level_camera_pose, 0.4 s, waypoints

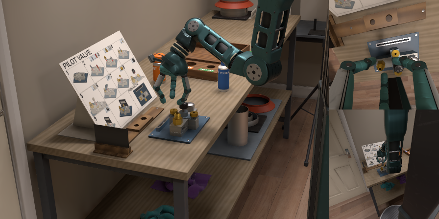R 1 660 1587, -10 100 1, 90 8 44, 44, tips 0 -30 152, 27 15 152, -26 15 152. Base. Camera 1636, -1 40 91, 100 3 0
R500665647490600501590508544044t500500500i500500500m500500500 B500500500

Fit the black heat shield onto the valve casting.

R475660630464593503563522574046t500499500m499501501
